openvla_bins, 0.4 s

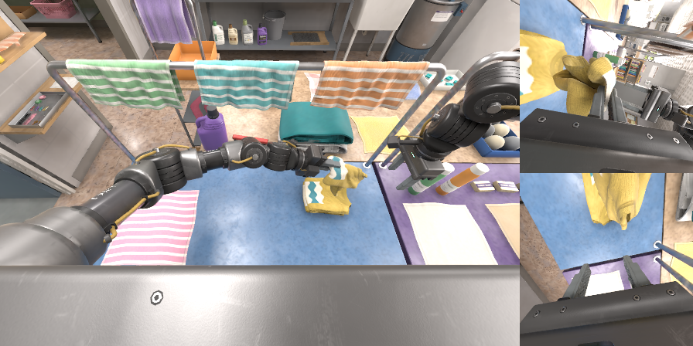R 412 10 586, 0 53 85, 1 -85 53, 60. L 246 -23 644, 94 13 30, 33 -50 -80, 9. Base. Head 0 58. Camera 1625, 0 -53 -85

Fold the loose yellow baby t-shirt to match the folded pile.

128 128 128 128 128 128 138 111 129 128 128 93 152 16 128 128 128 128 128
